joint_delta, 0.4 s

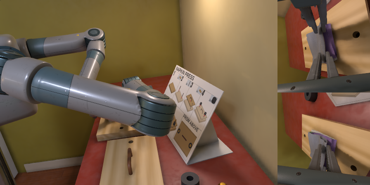R joints 64 48 -86 122 -114 42 -78, 528 -46 92, 20 68 -71, -37 -62 -69, 15. L joints 92 -13 -123 120 68 -107 100, 448 0 92, 59 42 -69, -37 -62 -70, 14. Torso joints 750. Base. Camera 85 -952 565, 46 81 -36, 83 -54 -14

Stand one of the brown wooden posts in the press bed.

R503530502527506505497500 L503478518489523498503500 B500500500
